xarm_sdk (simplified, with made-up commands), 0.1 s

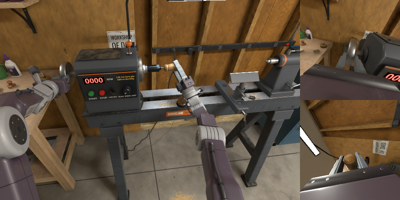R 760 -235 210, 74 34 58, 62 0 -78, 43. L 692 303 215, 96 1 -29, 1 -100 0, 27. Camera 23 -11 612, 76 -10 -65, -13 -99 0
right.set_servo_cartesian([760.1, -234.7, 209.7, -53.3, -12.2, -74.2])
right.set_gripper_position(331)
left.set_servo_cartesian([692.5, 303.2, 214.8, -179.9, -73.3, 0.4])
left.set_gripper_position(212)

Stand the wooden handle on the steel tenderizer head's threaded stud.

right.set_servo_cartesian([763.0, -238.0, 208.4, -56.3, -11.5, -73.5])
right.set_gripper_position(257)
left.set_servo_cartesian([696.8, 300.8, 212.1, -179.9, -73.3, -0.1])
left.set_gripper_position(390)
